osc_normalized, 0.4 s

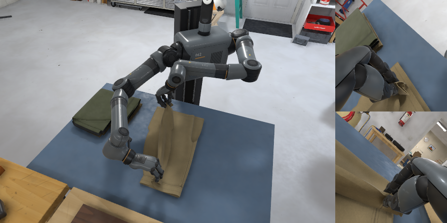R 582 -465 848, 29 33 -90, 55 71 44, 1, tips 16 35 124, 24 53 126, 6 53 126, -13 48 121. L 203 -274 875, 15 16 -98, 68 70 22, 0, tips 14 -37 124, 24 -50 125, 6 -53 125, -13 -48 121. Base. Camera 1059 -613 1701, -67 27 -70, 37 93 0

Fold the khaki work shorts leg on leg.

[0.025, 0.028, 0.035, -0.012, 0.007, -0.001, 1.00, 0.000, 0.000, 0.000, 0.000, 0.000, 0.000, 0.000, 0.000, 0.000, 0.000, 0.000, 0.000, 0.052, 0.058, 0.073, 0.000, 0.000, 0.000, 1.00, 0.000, 0.000, 0.000, 0.000, 0.000, 0.000, 0.000, 0.000, 0.000, 0.000, 0.000, 0.000, 0.000, 0.000, 0.000]
